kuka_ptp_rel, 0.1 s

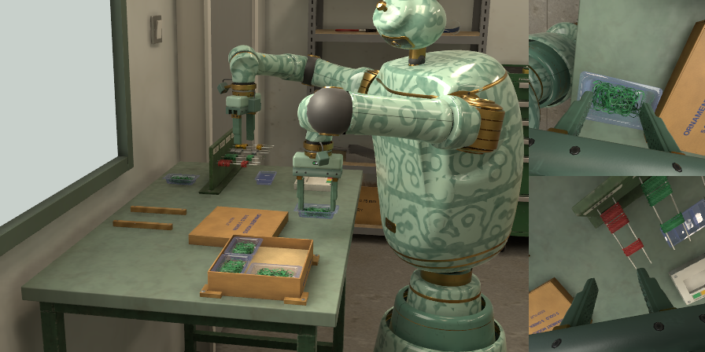R joints 122 77 -98 115 -123 121 -138, 435 -385 966, 0 1 -100, -71 -71 -1, 54. L joints 112 8 -101 119 -115 92 -32, 342 -17 877, 0 0 -100, 91 -42 0, 64. Torso joints 227. Base. Camera 850 1479 1367, -24 -94 -26, -97 25 0

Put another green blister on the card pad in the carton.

R: PTP_REL {A1 -0.33, A2 -0.77, A3 0.26, A4 -4.58, A5 -0.86, A6 0.05, A7 2.38}
L: PTP_REL {A1 0.79, A2 3.78, A3 -0.98, A4 0.00, A5 0.62, A6 -0.39, A7 -3.83}
L: GRIP(66.6)
